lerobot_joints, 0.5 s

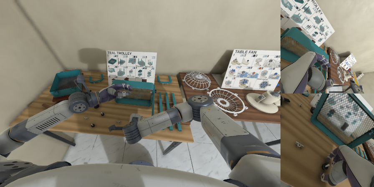R joints 65 6 -109 114 22 -99 114, 373 67 16, 4 0 -100, 100 0 4, 22, tips 15 21 124, 15 73 125, 6 43 74, -10 40 66, -21 39 60. L joints 14 63 -30 133 71 -20 97, 440 92 271, 0 -100 0, -94 0 34, 34, tips 15 -22 124, 23 -72 125, 6 -71 125, -10 -40 66, -22 -39 60. Torso joints 631. Base. Head 5 49. Camera 127 6 619, 65 5 -76, 8 -100 0
{"right_j1.pos": 64.7, "right_j2.pos": 6.3, "right_j3.pos": -109.1, "right_j4.pos": 113.9, "right_j5.pos": 21.8, "right_j6.pos": -98.5, "right_j7.pos": 114.0, "right_grip.pos": 23, "right_thumb_x.pos": 14.7, "right_thumb_y.pos": 21.1, "right_thumb_z.pos": 124.0, "right_index_x.pos": 15.4, "right_index_y.pos": 73.0, "right_index_z.pos": 125.4, "right_middle_x.pos": 6.3, "right_middle_y.pos": 43.3, "right_middle_z.pos": 74.5, "right_ring_x.pos": -9.9, "right_ring_y.pos": 40.2, "right_ring_z.pos": 66.4, "right_little_x.pos": -20.8, "right_little_y.pos": 38.8, "right_little_z.pos": 59.6, "left_j1.pos": 13.7, "left_j2.pos": 63.4, "left_j3.pos": -29.8, "left_j4.pos": 133.4, "left_j5.pos": 70.8, "left_j6.pos": -19.8, "left_j7.pos": 97.1, "left_grip.pos": 35, "left_thumb_x.pos": 15.2, "left_thumb_y.pos": -22.3, "left_thumb_z.pos": 124.0, "left_index_x.pos": 23.4, "left_index_y.pos": -71.6, "left_index_z.pos": 125.2, "left_middle_x.pos": 6.0, "left_middle_y.pos": -71.2, "left_middle_z.pos": 125.3, "left_ring_x.pos": -9.9, "left_ring_y.pos": -40.3, "left_ring_z.pos": 66.3, "left_little_x.pos": -21.7, "left_little_y.pos": -38.7, "left_little_z.pos": 59.9, "t1.pos": 631.1, "forward.pos": 0.0, "left.pos": 0.0, "turn_left.pos": 0.0, "pan.pos": 4.7, "tilt.pos": 49.2}

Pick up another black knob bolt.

{"right_j1.pos": 64.6, "right_j2.pos": 6.3, "right_j3.pos": -109.4, "right_j4.pos": 113.6, "right_j5.pos": 21.6, "right_j6.pos": -98.4, "right_j7.pos": 114.1, "right_grip.pos": 2, "right_thumb_x.pos": 14.5, "right_thumb_y.pos": 26.5, "right_thumb_z.pos": 124.2, "right_index_x.pos": 14.9, "right_index_y.pos": 62.6, "right_index_z.pos": 125.5, "right_middle_x.pos": 6.4, "right_middle_y.pos": 43.4, "right_middle_z.pos": 74.1, "right_ring_x.pos": -10.0, "right_ring_y.pos": 40.9, "right_ring_z.pos": 66.0, "right_little_x.pos": -20.9, "right_little_y.pos": 38.9, "right_little_z.pos": 59.1, "left_j1.pos": 13.8, "left_j2.pos": 63.4, "left_j3.pos": -29.9, "left_j4.pos": 133.3, "left_j5.pos": 71.0, "left_j6.pos": -19.9, "left_j7.pos": 97.0, "left_grip.pos": 36, "left_thumb_x.pos": 15.4, "left_thumb_y.pos": -22.2, "left_thumb_z.pos": 124.0, "left_index_x.pos": 23.9, "left_index_y.pos": -71.6, "left_index_z.pos": 125.2, "left_middle_x.pos": 6.0, "left_middle_y.pos": -71.0, "left_middle_z.pos": 124.7, "left_ring_x.pos": -10.0, "left_ring_y.pos": -39.7, "left_ring_z.pos": 66.0, "left_little_x.pos": -20.9, "left_little_y.pos": -38.6, "left_little_z.pos": 59.4, "t1.pos": 630.8, "forward.pos": 0.0, "left.pos": -0.1, "turn_left.pos": 0.0, "pan.pos": 4.7, "tilt.pos": 49.2}
